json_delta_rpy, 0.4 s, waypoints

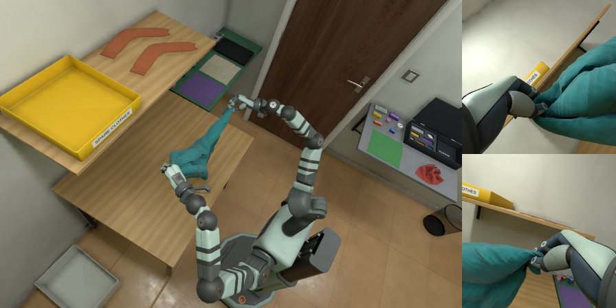R 591 -240 498, 45 58 -68, 88 -14 46, 0, tips 12 32 105, 18 41 105, 4 41 105, -10 39 102. L 582 187 506, 69 -19 -70, -68 19 -71, 0, tips 13 -31 105, 18 -42 106, 2 -41 106, -11 -38 102. Base. Camera 252 547 1429, 17 -53 -83, -80 -57 20

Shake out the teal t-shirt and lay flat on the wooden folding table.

{"right": {"position": {"x": -1.2, "y": -0.1, "z": 45.9}, "thumb": {"thumb_x": 6.1, "thumb_y": 36.7, "thumb_z": -21.3}, "index": {"index_x": -3.6, "index_y": -21.2, "index_z": -12.2}, "middle": {"middle_x": 0.3, "middle_y": -10.2, "middle_z": -6.3}, "ring": {"ring_x": 0.0, "ring_y": -0.1, "ring_z": 0.0}}, "left": {"position": {"x": -0.4, "y": 0.6, "z": 44.7}, "rotation": {"roll": -0.2, "pitch": -0.6, "yaw": 0.1}, "thumb": {"thumb_x": 5.0, "thumb_y": -36.9, "thumb_z": -20.7}, "index": {"index_x": -4.2, "index_y": 23.0, "index_z": -13.0}, "middle": {"middle_x": 2.6, "middle_y": 11.4, "middle_z": -6.5}, "ring": {"ring_x": 0.0, "ring_y": 0.1, "ring_z": -0.1}}}
